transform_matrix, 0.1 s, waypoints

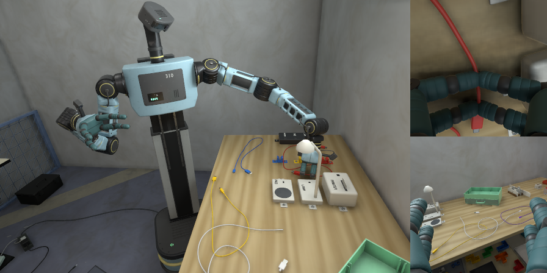R 461 -207 341, 73 68 -6, 67 -73 -11, 112, tips 19 -66 131, 19 66 131, -19 66 131, -19 -66 131. L 501 495 -6, 9 -16 -98, 76 -63 17, 0, tips 19 5 108, 19 -6 107, -19 -6 109, -19 5 108. Base. Camera 1203 -48 617, -89 17 -43, 24 96 -11
right matrix: 0.119 0.674 0.729 0.461 -0.040 -0.730 0.682 -0.207 0.992 -0.111 -0.060 0.341; gripper: 0.112; thumb: 0.019 -0.066 0.131; index: 0.019 0.066 0.131; middle: -0.019 0.066 0.131; ring: -0.019 -0.066 0.131
left matrix: 0.648 0.757 0.090 0.501 0.759 -0.631 -0.159 0.495 -0.063 0.171 -0.983 -0.006; gripper: 0.000; thumb: 0.019 0.005 0.108; index: 0.019 -0.006 0.107; middle: -0.019 -0.006 0.109; ring: -0.019 0.005 0.108
base: 0.000 0.000 0.000

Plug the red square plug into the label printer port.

right matrix: 0.122 0.675 0.728 0.461 -0.038 -0.730 0.683 -0.207 0.992 -0.111 -0.063 0.341
left matrix: 0.648 0.755 0.097 0.501 0.760 -0.633 -0.150 0.496 -0.051 0.171 -0.984 0.005; thumb: 0.019 -0.005 0.099; index: 0.019 0.009 0.094; middle: -0.019 0.010 0.094; ring: -0.019 -0.011 0.094
base: 0.000 0.000 -0.001
